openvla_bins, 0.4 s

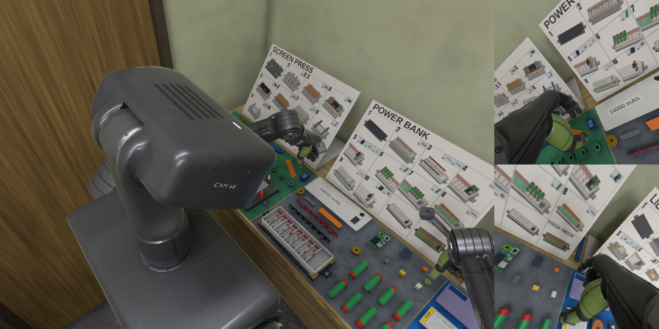R 476 268 820, -16 74 65, 86 -21 46, 59, tips 15 -4 124, 15 97 125, 6 43 75, -10 40 66, -21 39 59. L 188 -12 1060, -2 69 72, -72 49 -49, 36, tips 15 -21 124, 24 -72 125, 6 -72 125, -10 -40 66, -21 -39 60. Base. Camera 862, 1 -70 -72

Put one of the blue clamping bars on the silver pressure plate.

127 127 128 128 128 128 157 128 128 128 128 128 128 128 128 128 128 128 128 128 128 128 127 128 128 128 128 128 97 128 128 128 128 128 128 128 128 128 128 128 128 128 128 128 139 112 127
